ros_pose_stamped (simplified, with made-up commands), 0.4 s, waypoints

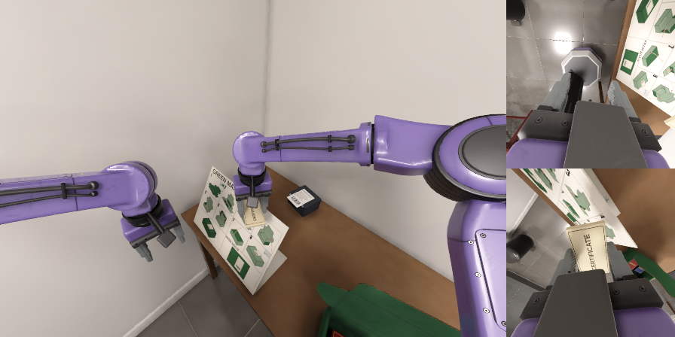R 485 -19 329, -1 -1 -100, 16 -99 0, 56. L 385 202 330, -1 0 -100, 56 -83 0, 68. Base. Camera 142 -3 764, 77 -4 -63, -5 -100 0
right_pose: {position: {x: 0.4853, y: -0.0193, z: 0.3286}, orientation: {x: 0.997, y: 0.078, z: -0.005, w: 0.003}}
right_gripper: {position: 0.0565}
left_pose: {position: {x: 0.3851, y: 0.2021, z: 0.3295}, orientation: {x: -0.957, y: -0.291, z: 0.003, w: 0.002}}
left_gripper: {position: 0.0677}
base: {forward: 0.0000, left: 0.0000, turn_left: 0.000}

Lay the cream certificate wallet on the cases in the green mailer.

right_pose: {position: {x: 0.4799, y: -0.0212, z: 0.3312}, orientation: {x: 0.997, y: 0.073, z: 0.000, w: 0.003}}
right_gripper: {position: 0.0518}
left_pose: {position: {x: 0.3808, y: 0.2002, z: 0.3312}, orientation: {x: -0.957, y: -0.290, z: 0.001, w: 0.003}}
base: {forward: -0.0524, left: 0.0043, turn_left: -0.174}
